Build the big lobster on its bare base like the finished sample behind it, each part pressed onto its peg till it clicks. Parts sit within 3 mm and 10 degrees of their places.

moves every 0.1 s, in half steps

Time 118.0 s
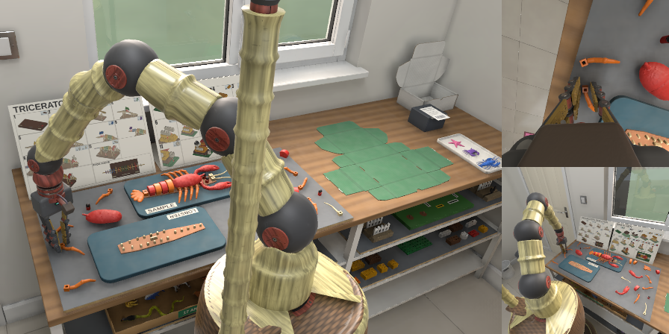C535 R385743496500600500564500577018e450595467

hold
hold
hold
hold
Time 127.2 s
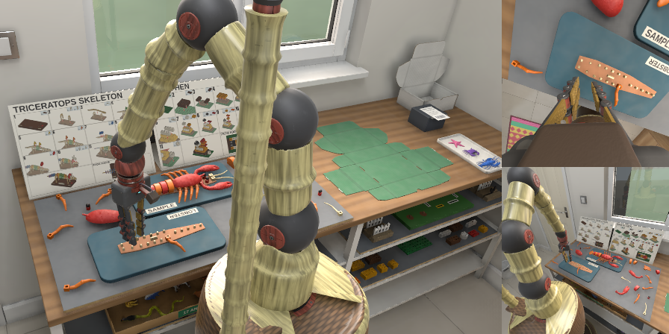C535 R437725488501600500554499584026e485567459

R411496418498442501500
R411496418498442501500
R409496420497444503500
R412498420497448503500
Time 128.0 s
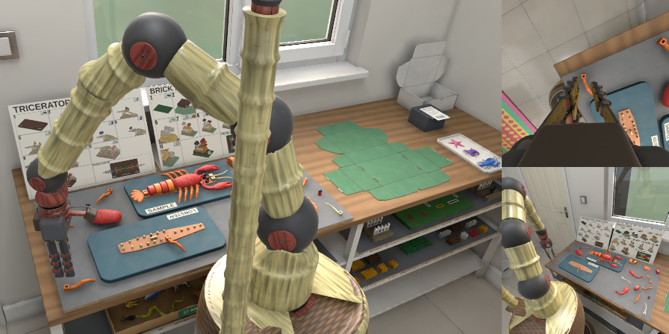C535 R402729458501600501486500599026e464576445

R495550494
R500532500
R503512500
R504502499500500503500
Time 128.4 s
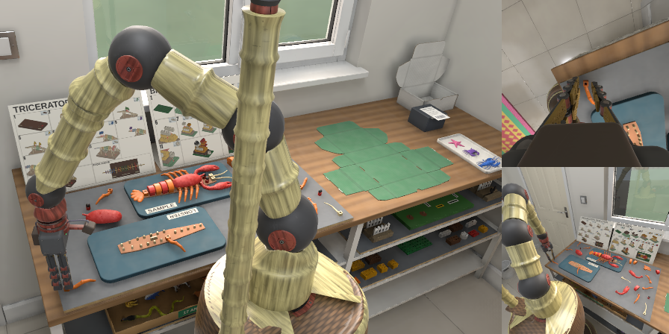C535 R401737457501600500483500599026e459581445

R503496500
hold
hold
hold
hold
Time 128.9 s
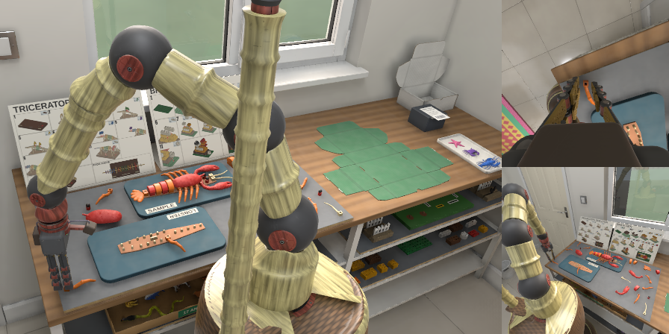C535 R401737457500600500483500599026e460581445

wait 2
R504504502500504500500
R505512503500506500500
R504516502
R503516500
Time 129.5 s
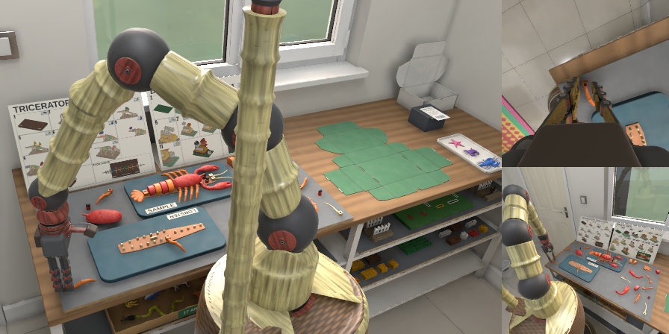C535 R402740458501600500486500599026e458582446

R503514500
R504508499
hold
R503498500
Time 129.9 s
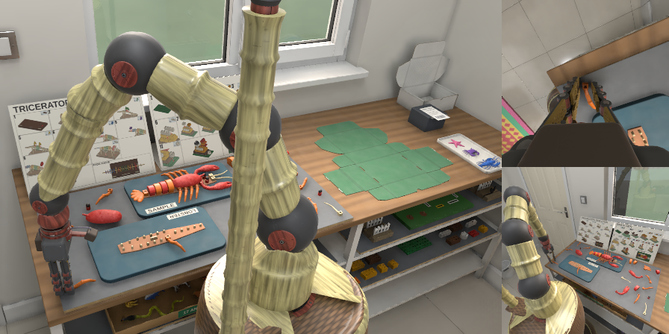C535 R402742458501600500486500599026e457584446

R503498500500500500474
hold
hold
Re490498504
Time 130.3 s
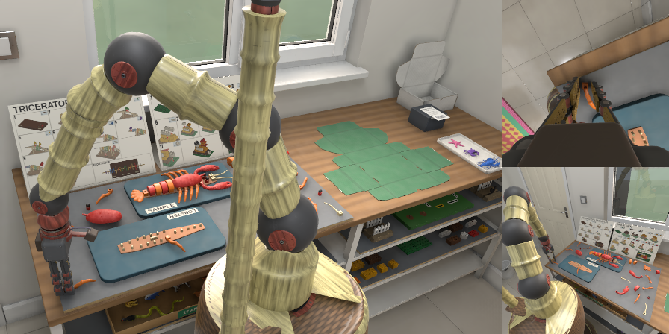C535 R402742458501600500486500599023e457584446

hold
hold
hold
hold
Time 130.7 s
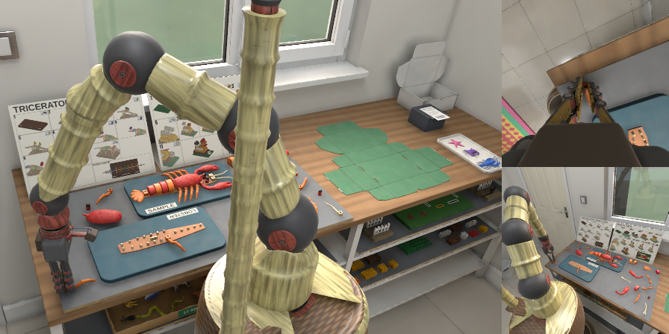C535 R402742458501600500486500599012e456584446

hold
hold
R503476500
R503454500
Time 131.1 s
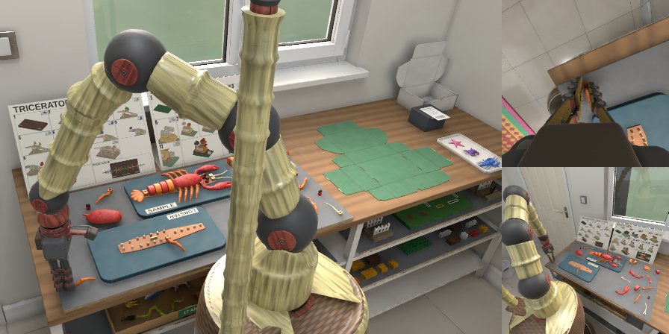C535 R402740458500600500486500599012e457583446

R507432505500504500500
R518422511500508500500
R536430530500520500500
R556450547500532500500
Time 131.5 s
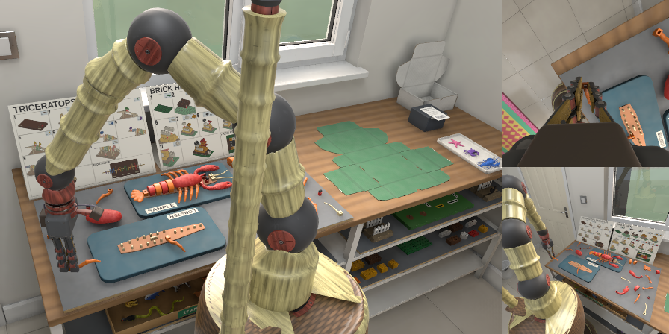C535 R407725462500600500497500600012e468573446

R572476562499542498500
R581492570499550498500
R585498574502554499500
R588498575502554499500
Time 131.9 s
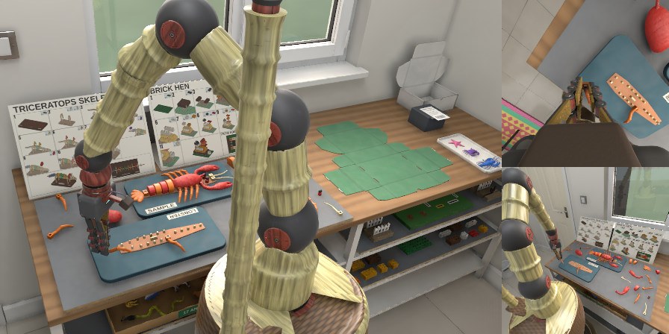C535 R424724477499600499533501594012e478568453

R588498572502556499500
R587498573502558499500
R588498575502558499500
R585498574502558499500
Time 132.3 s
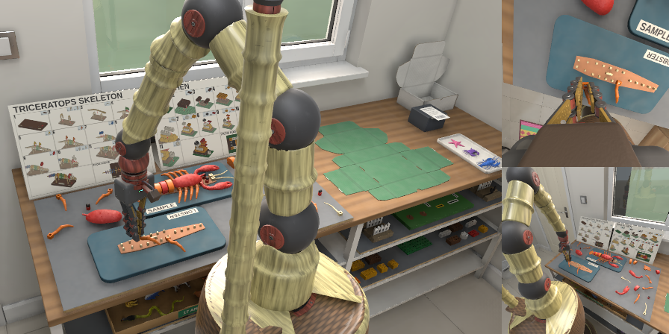C535 R443724492499600499570502572012e488565460

R577498565500552497500
R566498554502544496500
R544500536503530497500
R523506517502516499500
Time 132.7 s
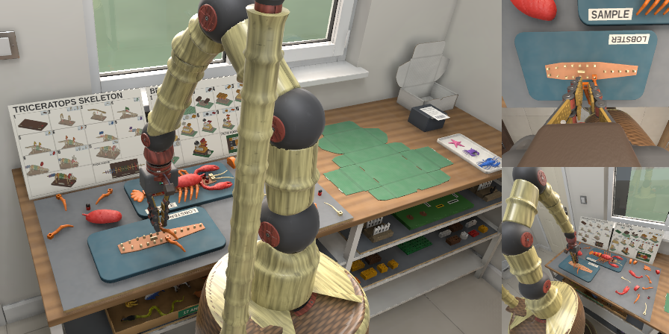C535 R455724502499600499587501549012e494565465

R508526506502506499500
R503544503
R501544502
R504530499
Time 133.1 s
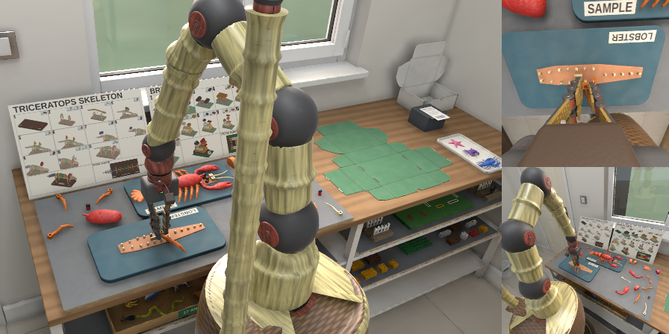C535 R455733503501600500588500548012e490569470

R504512499
hold
hold
hold
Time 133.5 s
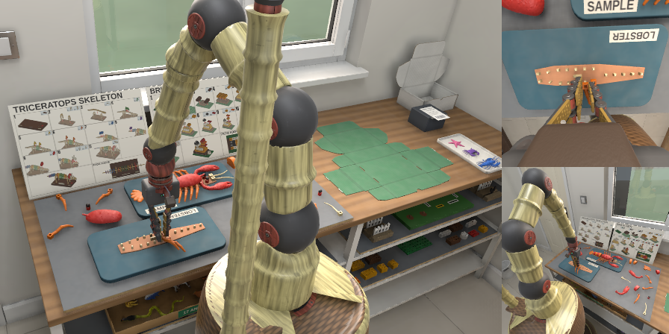C535 R455734502500600500588500548012e489570471

R500502500
R500506500
R503506500
R503504500
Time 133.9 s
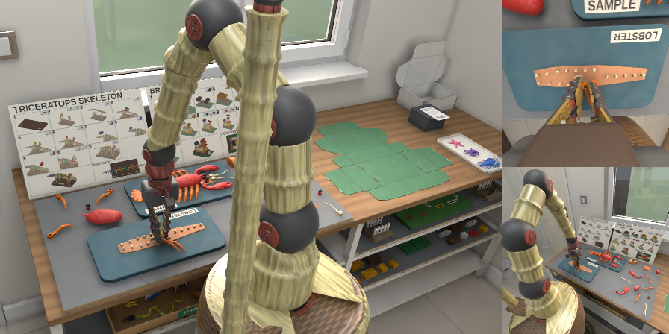C535 R455735503500600500588500548012e488571471

R503504500
R503504500
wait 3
R503498500500500500510
R503498500500500500507
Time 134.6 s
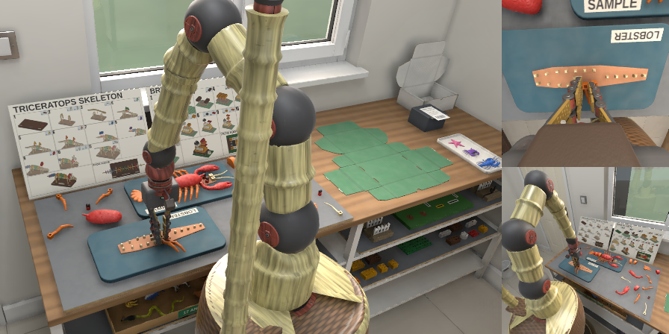C535 R455736503500600500588500548012e488572472

hold
hold
hold
hold
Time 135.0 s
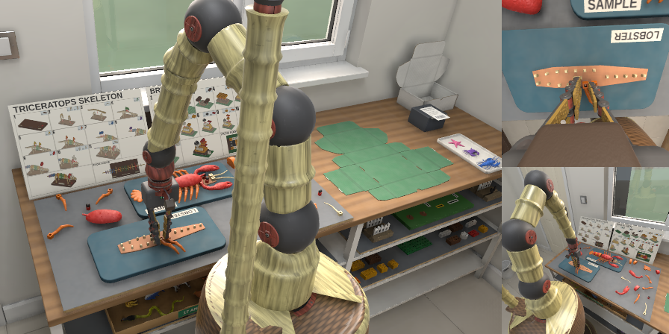C535 R455736503500600500588500548019e488572472

R502494499
R502488499
R503486500500500500481
R503490500
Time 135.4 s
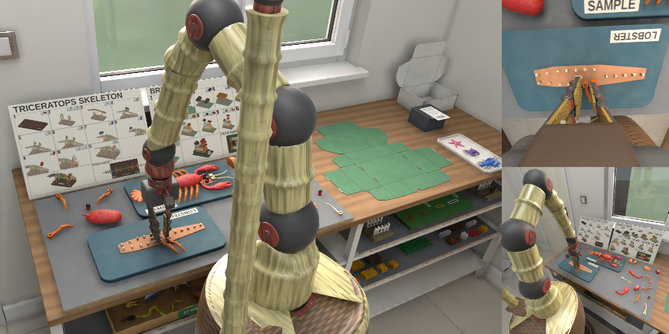C535 R455735503500600500588500548013e489571471

Re495496507
hold
hold
hold
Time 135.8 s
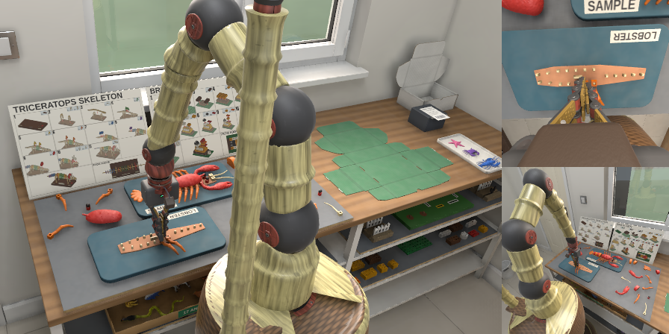C535 R455735503500600500588500548000e488571471

R501500502
R500508506
R501514507
R501516504
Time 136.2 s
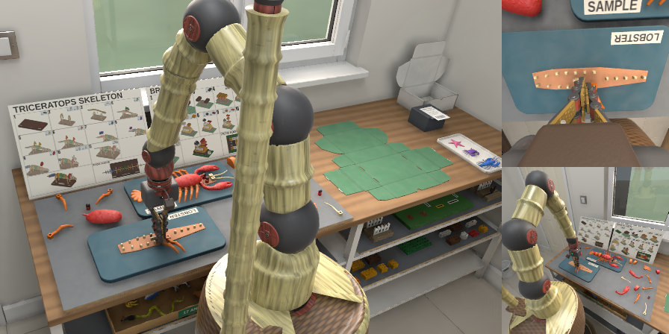C535 R455737504501600500588500548000e487572473

R503510500
R503510500
hold
hold
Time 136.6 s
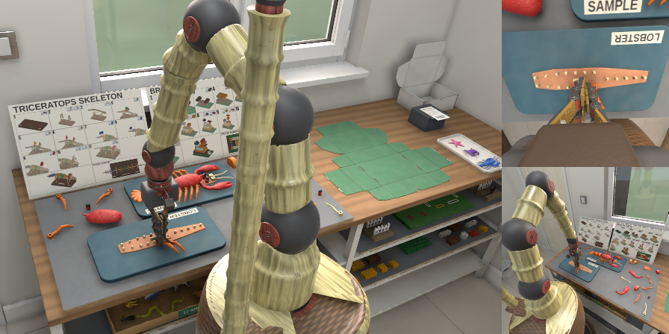C535 R455737504501600500588500548000e487573473

R503492500
R503472500501500502520
R496444498501502502500
R485432497500506500500
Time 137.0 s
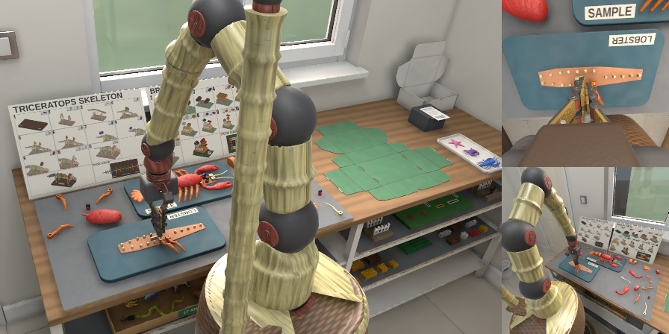C535 R454729504500600500588500547000e490569470

R453448498500514500500
R421476500498522501500
R392492501497528500500
R378496500500534500500
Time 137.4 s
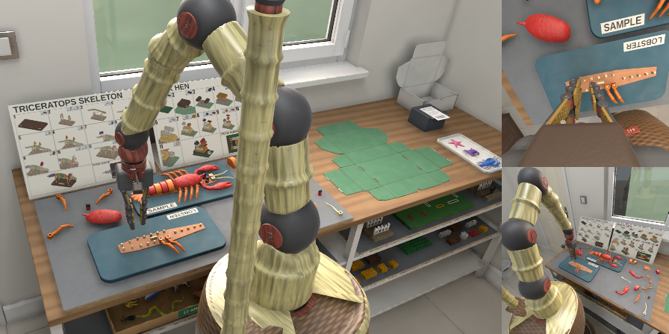C535 R435725504501600500595499531022e485569468

R374496498501536502500
R377496495500538503500
R378496497500540503500
R378496500500542503500
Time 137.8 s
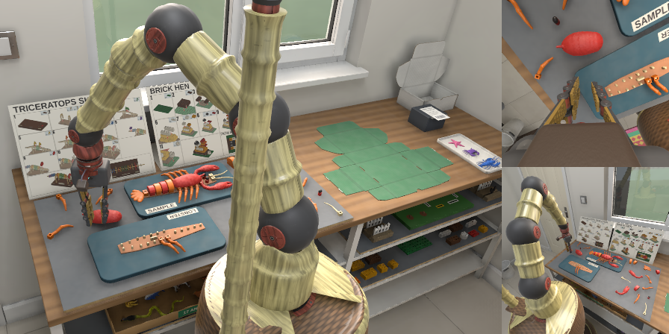C535 R407725504501600500600499502026e470577468

R375496499500542503500
R377496498500542503500
R391500499500540503500
R409510499500534503500
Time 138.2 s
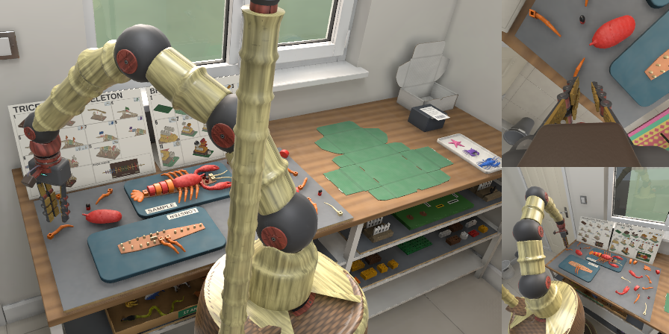C535 R381726504501600500596499472026e456588468

R442532500500522503500
R472552501500512503500
R493550501
R503532500
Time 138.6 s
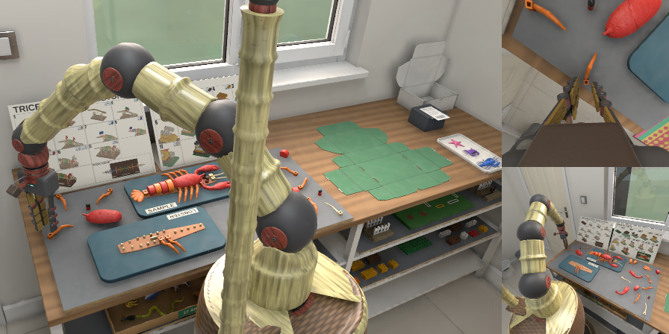C535 R375736504501600500593499464026e448598470

R504512499
hold
hold
hold
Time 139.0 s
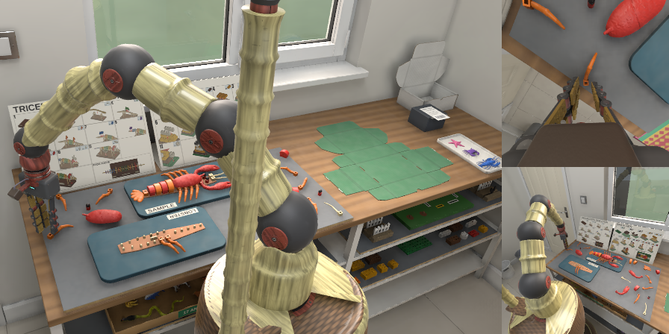C535 R375737504500600500593500464026e448599470

R504504499
R506512498
R505518496
R503518497
